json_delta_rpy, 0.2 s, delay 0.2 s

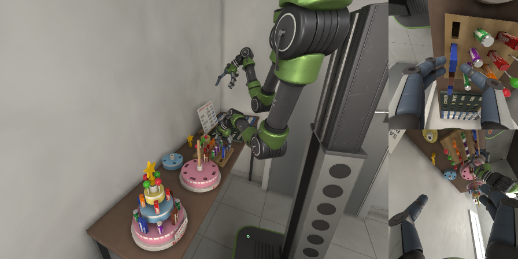R 409 -439 1262, 31 53 -79, -87 50 0, 100, tips 0 -59 146, 12 58 147, -12 58 147. L 355 -216 928, -3 -17 -99, 99 -15 0, 26, tips 0 22 145, 12 -21 147, -12 -21 147. Base. Camera 172 773 1514, 32 -85 -42, -94 -34 -5

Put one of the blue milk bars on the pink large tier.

{"left": {"position": {"x": -0.1, "y": 0.1, "z": -1.1}}}
